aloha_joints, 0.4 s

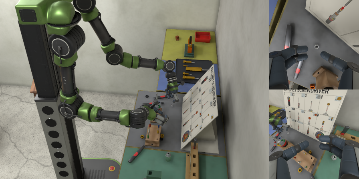R joints 16 -12 110 66 -92 31, 507 -151 1089, 74 40 -54, 47 -88 -2, 23, tips 0 -21 130, 12 20 130, -12 20 130. L joints 5 15 64 39 -68 98, 577 205 894, 1 3 -100, 42 -91 -2, 30, tips 0 24 130, 12 -23 131, -12 -23 131. Torso joints 832. Base. Camera 424 -1361 2223, -4 78 -62, 100 4 -2
[0.090, 0.266, 1.112, 0.683, -1.185, 1.708, 0.23, 0.000, 0.024, 0.130, 0.012, -0.023, 0.131, -0.012, -0.023, 0.131, 0.275, -0.209, 1.918, 1.158, -1.605, 0.537, 0.19, 0.000, -0.021, 0.130, 0.012, 0.020, 0.130, -0.012, 0.020, 0.130, 0.832, 0.000, 0.000, 0.000]

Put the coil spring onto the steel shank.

[0.066, 0.294, 1.052, 0.679, -1.161, 1.719, 0.18, 0.000, 0.021, 0.129, 0.012, -0.020, 0.130, -0.012, -0.020, 0.130, 0.357, -0.123, 1.949, 1.082, -1.735, 0.695, 0.19, 0.000, -0.021, 0.130, 0.012, 0.020, 0.130, -0.012, 0.020, 0.130, 0.832, 0.000, 0.000, 0.000]
